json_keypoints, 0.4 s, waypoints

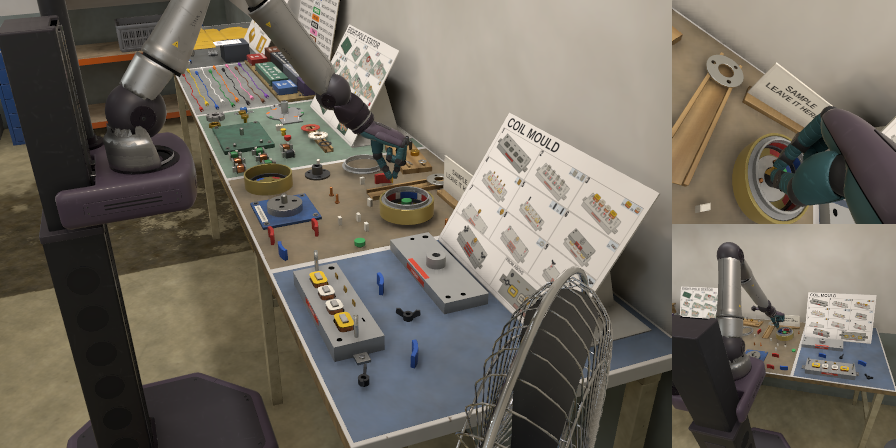R 593 -26 95, 5 -10 -99, 98 -19 7, 0, tips 15 41 124, 16 53 126, 6 46 63, -10 43 56, -22 42 51. Base. Camera 46 -1335 706, 26 85 -46, 95 -32 -4
{"arm": {"points": [587.2, -14.3, 214.1, 583.2, -23.8, 94.1, 602.8, -27.7, 95.5], "thumb": [15.0, 41.1, 123.8], "index": [16.3, 53.4, 125.6], "middle": [6.4, 45.5, 62.9], "ring": [-10.0, 43.1, 55.7], "little": [-21.9, 41.7, 50.7]}, "base": [0.0, 0.0, 0.000]}

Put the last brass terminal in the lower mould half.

{"arm": {"points": [503.9, -153.8, 214.8, 504.7, -169.9, 95.5, 524.3, -172.9, 97.7], "thumb": [16.1, 52.0, 119.6], "index": [18.2, 40.9, 120.9], "middle": [6.4, 45.5, 62.7], "ring": [-10.2, 43.3, 55.6], "little": [-21.5, 41.7, 50.7]}, "base": [0.0, 0.2, 0.000]}
